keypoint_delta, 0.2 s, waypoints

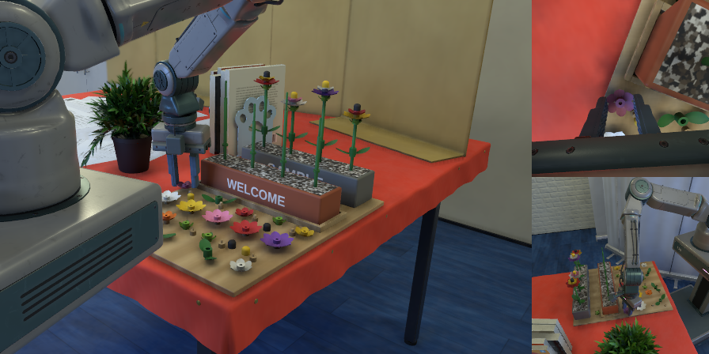R -155 406 1065, 5 100 8, 98 -4 -21, 33. Base. Camera 442, 1 34 94, 100 -4 0

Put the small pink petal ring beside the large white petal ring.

R500508500504500499496500501 B500500500
